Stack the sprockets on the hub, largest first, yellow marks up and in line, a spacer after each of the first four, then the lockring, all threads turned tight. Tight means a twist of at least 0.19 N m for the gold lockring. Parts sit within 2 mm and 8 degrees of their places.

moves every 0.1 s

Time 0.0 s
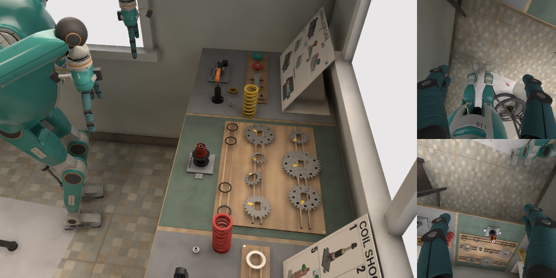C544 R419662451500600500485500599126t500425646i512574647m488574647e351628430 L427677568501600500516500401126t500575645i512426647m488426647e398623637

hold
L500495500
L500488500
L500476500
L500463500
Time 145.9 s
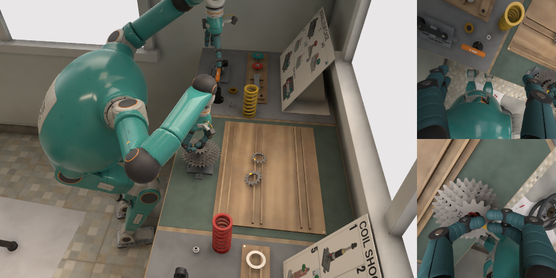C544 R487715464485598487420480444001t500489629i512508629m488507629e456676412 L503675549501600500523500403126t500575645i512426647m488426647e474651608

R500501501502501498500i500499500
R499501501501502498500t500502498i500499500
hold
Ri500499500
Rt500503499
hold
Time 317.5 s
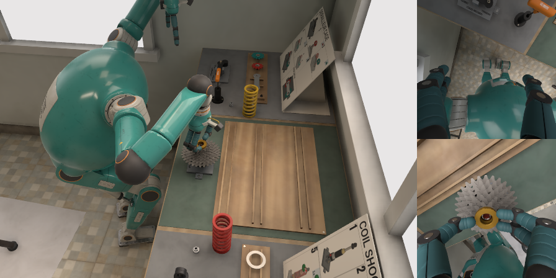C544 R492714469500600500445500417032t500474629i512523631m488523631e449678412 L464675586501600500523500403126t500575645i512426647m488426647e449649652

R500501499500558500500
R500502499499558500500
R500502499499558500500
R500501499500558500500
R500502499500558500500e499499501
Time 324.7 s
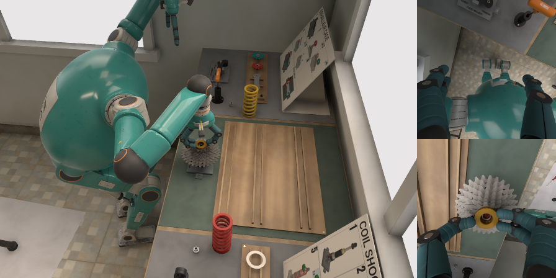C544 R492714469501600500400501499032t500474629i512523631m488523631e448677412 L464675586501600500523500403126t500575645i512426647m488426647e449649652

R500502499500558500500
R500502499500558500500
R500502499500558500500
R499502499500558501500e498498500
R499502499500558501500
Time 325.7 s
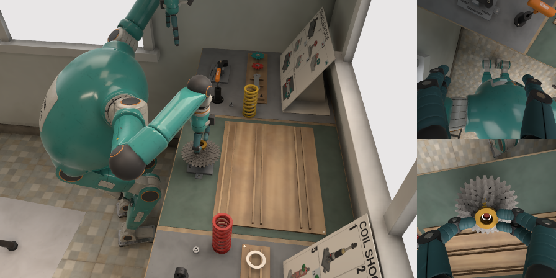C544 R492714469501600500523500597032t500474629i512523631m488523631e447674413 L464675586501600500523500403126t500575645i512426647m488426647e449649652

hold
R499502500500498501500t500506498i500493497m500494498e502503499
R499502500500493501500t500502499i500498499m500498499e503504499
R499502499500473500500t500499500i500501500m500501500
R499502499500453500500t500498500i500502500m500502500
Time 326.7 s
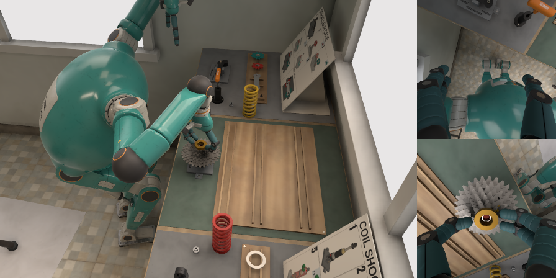C544 R492715469500600500416500554042t500469629i512529631m488529631e448676412 L464675586501600500523500403126t500575645i512426647m488426647e449649652

R500500500501442500500
R501500500500442500500
R500500500500442500500
R500500500500442500500
R500500500500442500500e503504500
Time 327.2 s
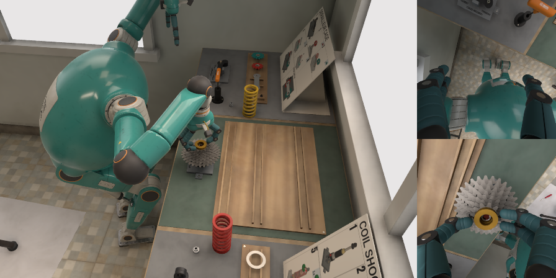C544 R492715469500600500413500451042t500469629i512529631m488529631e449678412 L464675586501600500523500403126t500575645i512426647m488426647e449649652

R500500500500442501500
R500500500500442501500
R500500500500442500500
R500500500501442500500e502503500
R500500500501442500500
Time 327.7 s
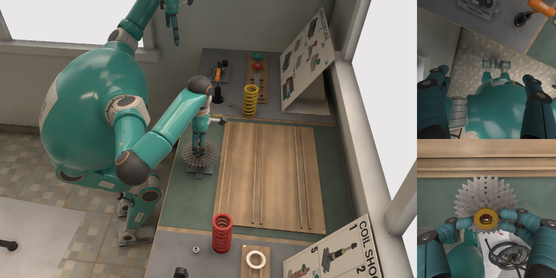C544 R492715469500600500502500400042t500469629i512529631m488529631e450679412 L464675586501600500523500403126t500575645i512426647m488426647e449649652

R500500500500442500500
R500500500500442500500
R500499500500441501500e503502500
R500500500500442501500
R500500500500442500500
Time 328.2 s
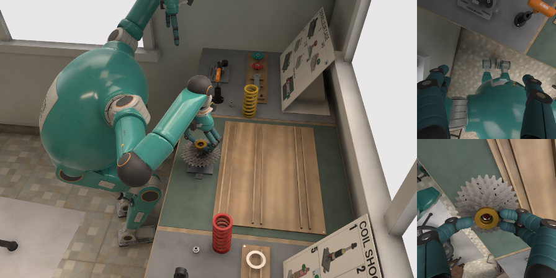C544 R492715469500600500589500455042t500469629i512529631m488529631e451680412 L464675586501600500523500403126t500575645i512426647m488426647e449649652

R500500500500442500500e502503500
R500500500500442501500
R500500500500441501500
R500500500501445501500
R500500500501466500500
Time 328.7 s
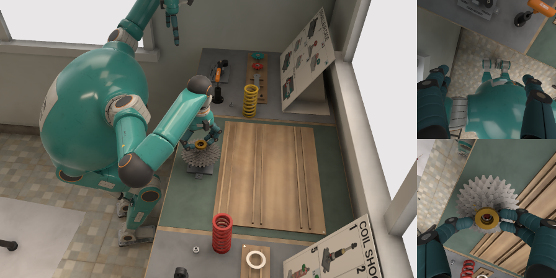C544 R492715469500600500583500556042t500469629i512529631m488529631e451681412 L464675586501600500523500403126t500575645i512426647m488426647e449649652

R500500500500488500500
hold
hold
R500500500500501500500t500506501i500495500m500495500
R500500500500502500500
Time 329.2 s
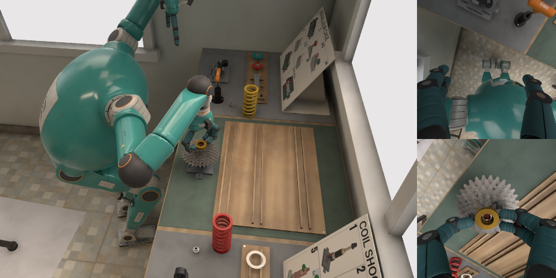C544 R492715469500600500576500565040t500471629i512528631m488528631e451681412 L464675586501600500523500403126t500575645i512426647m488426647e449649652

R500500500500503500500i500495500m500495500
R500500500500507500500t500501500i500495500m500495500
R500500500500526500500t500499499i500499499m500499499e501501500
R500501500500546499500t500503498i500497498m500497498
R500501500500556499500t500507496i500494497m500494497
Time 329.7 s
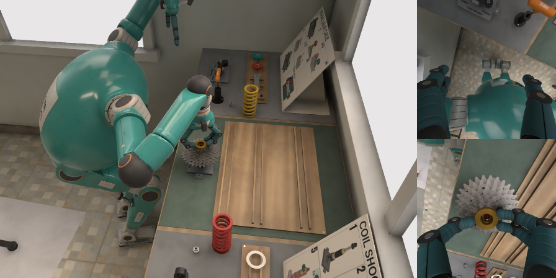C544 R492715469500600500598500521032t500474629i512524630m488524630e451681412 L464675586501600500523500403126t500575645i512426647m488426647e449649652

R500501500500558500500t500505498i500496499m500496499e500500500
R500501500500558500500t500506498i500494498m500494498
R500501499499558500500
R500501499500558500500t500507498i500493498m500493498
R500501499500558499500
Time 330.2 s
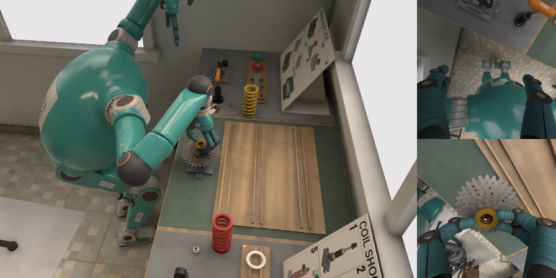C544 R492714469500600500565501424032t500474629i512523630m488523630e450680412 L464675586501600500523500403126t500575645i512426647m488426647e449649652

R500501499499558499500t500508497i500492497e500500500
R500501500499558500500
R500501499500558500500
R500501499500558500500
R500501499499558500500e499499500
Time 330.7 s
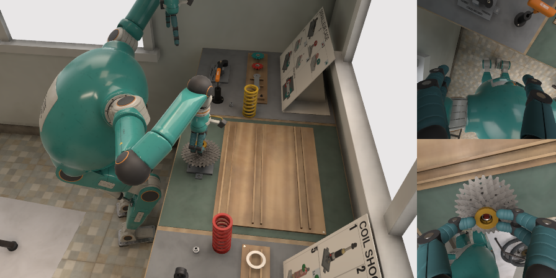C544 R492714469500600501474500403032t500474629i512523631m488523631e450679412 L464675586501600500523500403126t500575645i512426647m488426647e449649652

R500501499499558500500
R500501499499558499500
R500501499499558499500
R500501499500558500500e498499500
R500501499500559500500
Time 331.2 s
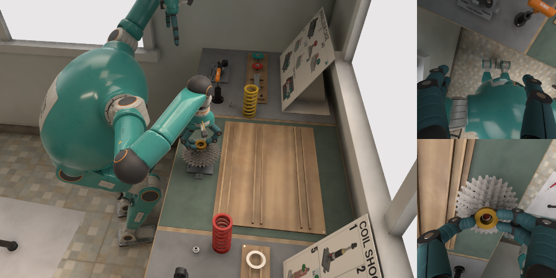C544 R492714469500600500403500477032t500474629i512523631m488523631e449678412 L464675586501600500523500403126t500575645i512426647m488426647e449649652

R500502499500559500500t500509497m500492497
R500502499499558500500e499498500
R500502499500558500500
R500502499500558500500
R499502499500558500500e498498501
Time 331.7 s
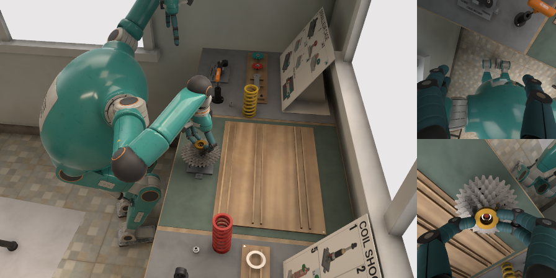C544 R492714469501600500442500582032t500474629i512523631m488523631e448676412 L464675586501600500523500403126t500575645i512426647m488426647e449649652

R499502499500558500500
R500502499500558500500
R500502500500554501500
R500502500500534501500
R499502500500513500500
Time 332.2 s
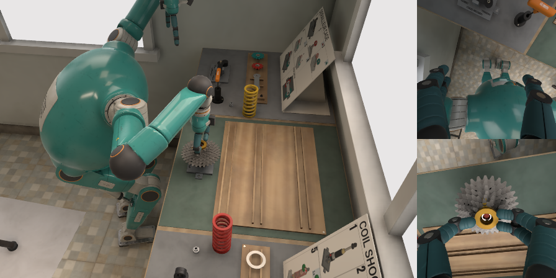C544 R492714469500600500522500597032t500474629i512523631m488523631e447674413 L464675586501600500523500403126t500575645i512426647m488426647e449649652

hold
hold
R500502500500498500500t500506498i500494498m500494498e502504499
R500502500500493500500t500502499i500498499m500498499
R499502500500473500500t500499500i500501500m500501500
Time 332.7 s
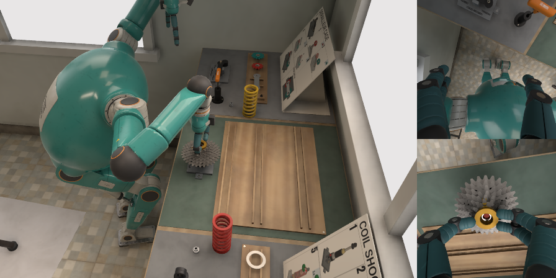C544 R492715469501600500515500599032t500474629i512523630m488523631e447675413 L464675586501600500523500403126t500575645i512426647m488426647e449649652

R499502500500453501500t500498500i500502500m500502500
R500501500500443501500t500496500i500504500m500504500
R501500500500441500500t500496500i500504500m500504500e503504499
R500500500500441500500i500504500m500504500
R500500500500442500500
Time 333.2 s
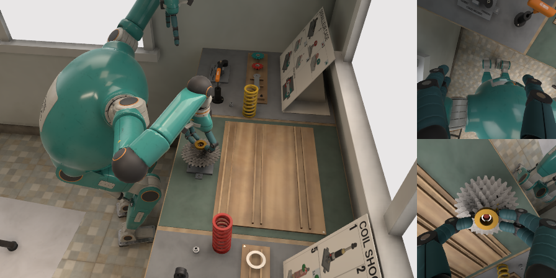C544 R492715469500600500422500563042t500470629i512528631m488528631e448677412 L464675586501600500523500403126t500575645i512426647m488426647e449649652

R500500500500442500500t500500501e502504499
R500500500500442500500
R500500500500442501500
R500500500500442501500
R500500500501442500500e502504500
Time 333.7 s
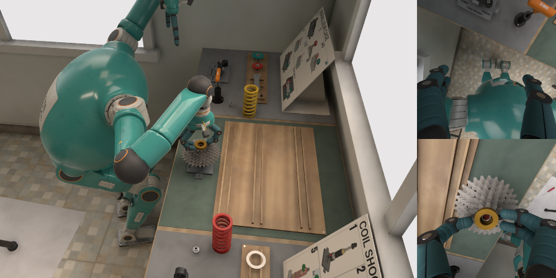C544 R492715469500600500408500461042t500470630i512529631m488529631e449678412 L464675586501600500523500403126t500575645i512426647m488426647e449649652

R500500500501442500500
R500500500500442500500
R500500499500442500500
R500500500500442500500
R500500500500442501500e504503500
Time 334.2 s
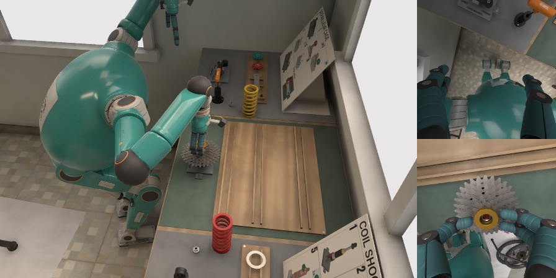C544 R492715469500600500491500400042t500470630i512529631m488529631e449679412 L464675586501600500523500403126t500575645i512426647m488426647e449649652

R500500500500441501500
R500500500501442500500
R500500500500442500500e501503499
R500500500500442500500
R500500500500442501500
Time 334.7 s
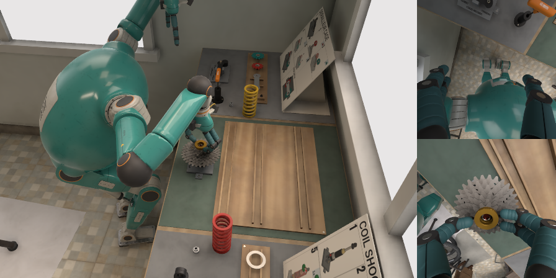C544 R492715469500600500578500437042t500470630i512529631m488529631e451680412 L464675586501600500523500403126t500575645i512426647m488426647e449649652

R500500500500442501500
R500500500501441500500e501504499
R500500500501442500500
R500500500500442500500
R500500500500446501500
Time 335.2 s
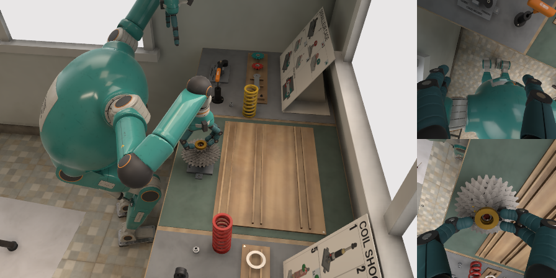C544 R492715469500600500592500539042t500470630i512529631m488529631e451681412 L464675586501600500523500403126t500575645i512426647m488426647e449649652

R500500500500466501500
R500500500500487500500
hold
hold
R500500500500502500500t500505500i500496500m500496500
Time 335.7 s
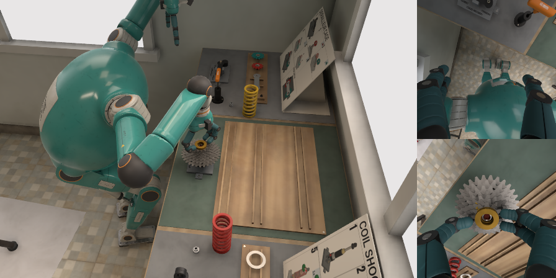C544 R492715469500600500576500565042t500470630i512529631m488529631e451681412 L464675586501600500523500403126t500575645i512426647m488426647e449649652

R500500500500503500500t500506500i500495500m500495500
R500500500500503500500i500495500m500495500
R500500500500506500500t500498500i500495500m500495500
R500500500500523500500i500499500m500495500e502501501
R500500500500542500500t500504497i500496498m500496498
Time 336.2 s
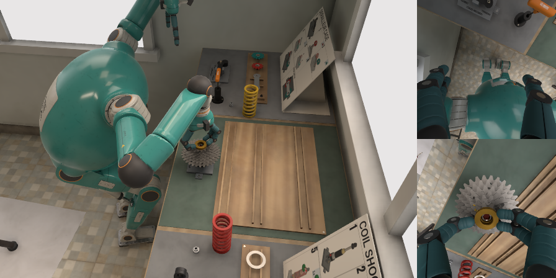C544 R492715469500600500586500551034t500472630i512524631m488524631e451681412 L464675586501600500523500403126t500575645i512426647m488426647e449649652

R500500499500552500500t500511495i500492496m500492496
R500501499500553500500t500515493i500488495m500489494
R500501500499553500500e500500499
R500501500499553499500t500515494i500487495m500487494
R500501500500553499500
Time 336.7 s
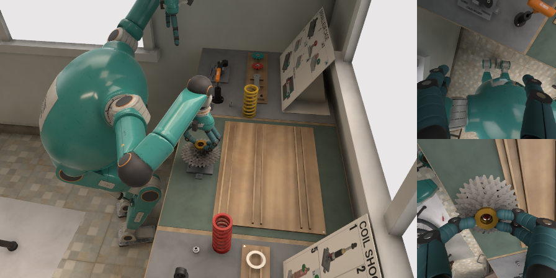C544 R492715469500600500586500449032t500474628i512523630m488523631e451680412 L464675586501600500523500403126t500575645i512426647m488426647e449649652

R500501500500554499500
R500501499500554500500i500486494m500486494e499500500
R500501499499553500500
R500501499499553500500
R500502500499553499500
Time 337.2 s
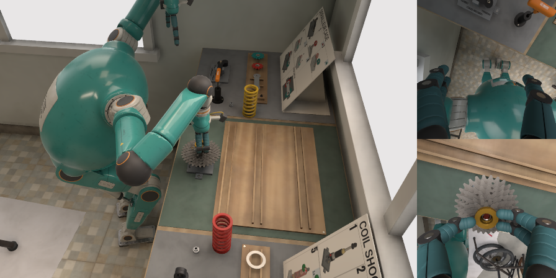C544 R492715469500600500504500400032t500474629i512523631m488523631e450679412 L464675586501600500523500403126t500575645i512426647m488426647e449649652

R500502500499553499500
R500502499499554500500e499501499
R500502499500554500500
R500502499499550500500
R500502499499531500500
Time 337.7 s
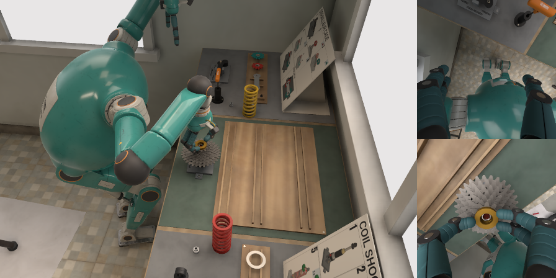C544 R492715469500600500422500437032t500474629i512523631m488523631e449679412 L464675586501600500523500403126t500575645i512426647m488426647e449649652

hold
hold
hold
R500502499500514500500
R500502499500528500500
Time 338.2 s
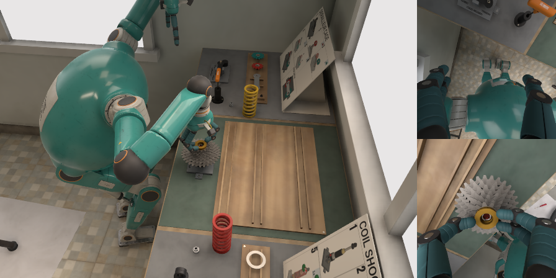C544 R492715469501600501412501452032t500474629i512523631m488523631e449678412 L464675586501600500523500403126t500575645i512426647m488426647e449649652

R500502499499533500500
R500502499499531501500e502501500
R500502499500520501500
hold
hold
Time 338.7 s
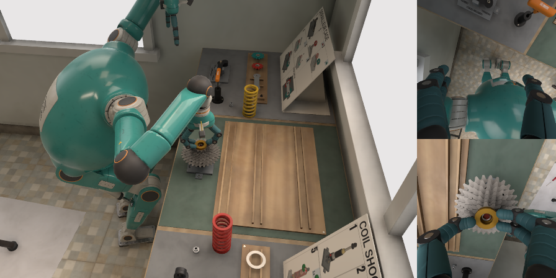C544 R492715469500600500401500487032t500474629i512523631m488523631e449678412 L464675586501600500523500403126t500575645i512426647m488426647e449649652

R500502499500519500500
R500502499500539500500
R500502499499546500500
R500502499499543501500
R500502499500528501500
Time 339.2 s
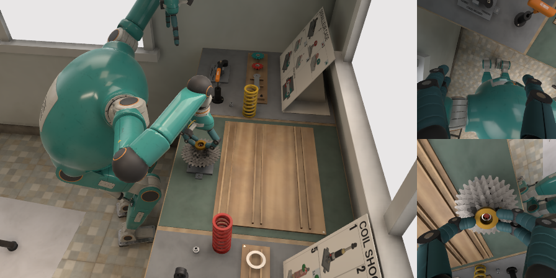C544 R492715469500600500413500550032t500474629i512523631m488523631e448677413 L464675586501600500523500403126t500575645i512426647m488426647e449649652

hold
hold
hold
R499502499500516500500e500503499
R499502499500533500500
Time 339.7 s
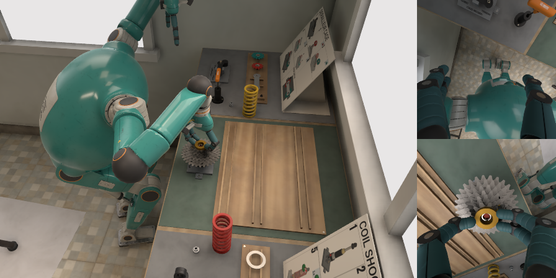C544 R492715469501600500425500567032t500474629i512523631m488523631e448677412 L464675586501600500523500403126t500575645i512426647m488426647e449649652

R499502499500539500500
R499502499500540500500
R500502499500541501500
R500502500500538501500
R500502500500524500500
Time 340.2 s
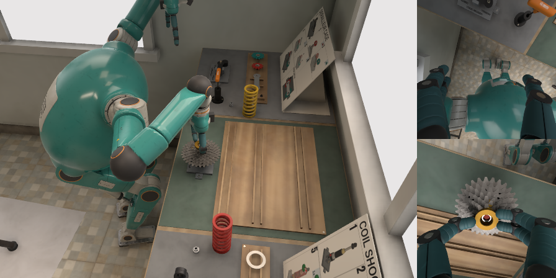C544 R491714469500600500485500599031t500474629i512522631m488524631e447675413 L464675586501600500523500403126t500575645i512426647m488426647e449649652

R502502500500510499500
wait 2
Rt500511496i500491495m500488495
Rt500504499i500497499m500496499
Rt500499500i500501500m500501500
Rt500498500i500502500m500502500
Rt500496500i500504500m500504500
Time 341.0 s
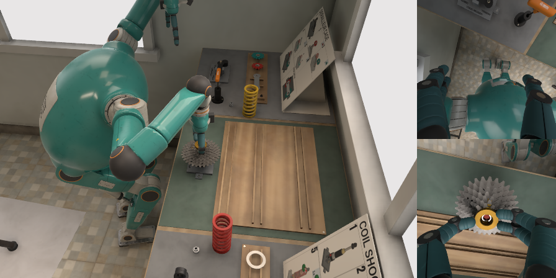C544 R492715469500600500489500599033t500474629i512523631m488525631e447675413 L464675586501600500523500403126t500575645i512426647m488426647e449649652

Rt500495501i500504500m500505500
Rt500494501i500508500m500506500
Rt500497500i500506500
Rt500499500m500502499
Ri500501500
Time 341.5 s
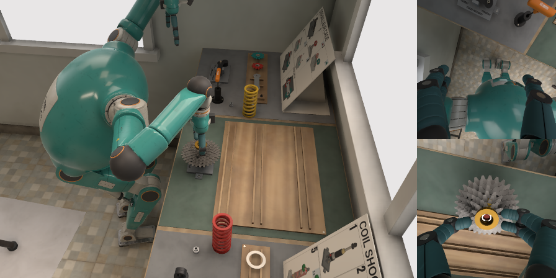C544 R492715469500600500489500599046t500468629i512531631m488531631e447675413 L464675586501600500523500403126t500575645i512426647m488426647e449649652

R500499500
R500492500e505503500
R501484498
R504478489
R509474477
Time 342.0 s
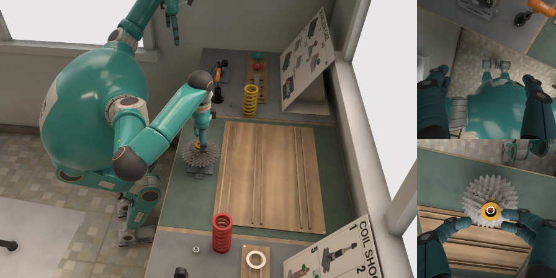C544 R493707465501600500489500599046t500468629i512531631m488531630e448676413 L464675586501600500523500403126t500575645i512426647m488426647e449649652

R514474464
R517477456e489495500
R517479455e489488503
R516481459e490485504
R512487470499500500500e493486505
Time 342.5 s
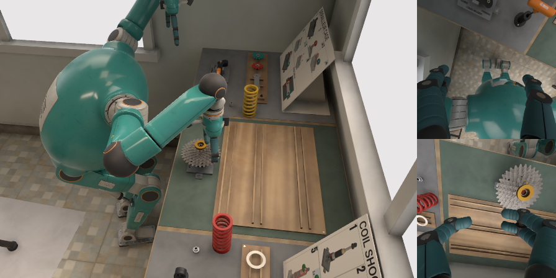C544 R502696444500600500489500599046t500468629i512531631m488531630e443672413 L464675586501600500523500403126t500575645i512426647m488426647e449649652

R508492481e495489504
R504496490e497493503
R502497495e497495502
R501499498500500500500e497495502
R500500499e497495502
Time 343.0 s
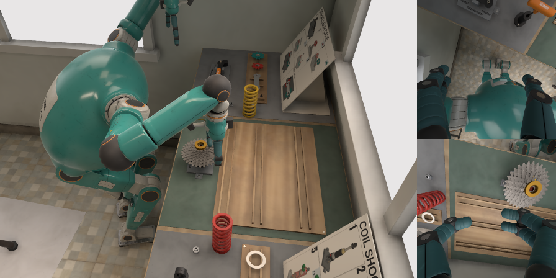C544 R503694440500600500489500599046t500468629i512531631m488531630e441668415 L464675586501600500523500403126t500575645i512426647m488426647e449649652

hold
hold
hold
hold
hold
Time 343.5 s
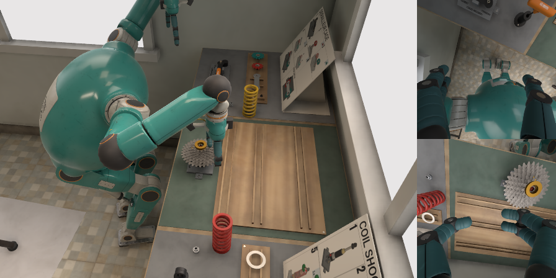C544 R503694439500600500489500599046t500468629i512531631m488531630e441667415 L464675586501600500523500403126t500575645i512426647m488426647e449649652

hold
hold
hold
hold
hold
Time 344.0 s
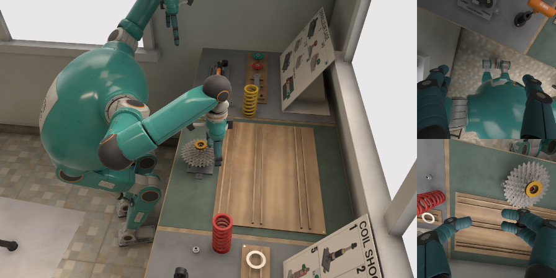C544 R503694439500600500489500599046t500468629i512531631m488531630e441667415 L464675586501600500523500403126t500575645i512426647m488426647e449649652

done
